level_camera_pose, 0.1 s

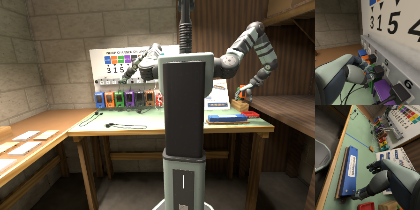R 579 270 1064, 0 100 0, -79 0 61, 76, tips 13 -5 104, 18 83 105, 3 84 105, -10 84 102. L -314 160 1494, 2 68 73, 100 0 -3, 8, tips 12 -30 105, 20 -50 105, 5 -49 105, -8 -34 55. Base. Camera 447, -1 25 97, 100 5 0
R645568516500600500421500561076t500500500i500500500m500500500r500500500 L422540624502568573600500497008t500500500i500500500m500500500r500500500 B500500500

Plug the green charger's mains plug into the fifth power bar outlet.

L423540627503568573600500496000t502481491i499511496m499507495r500500498
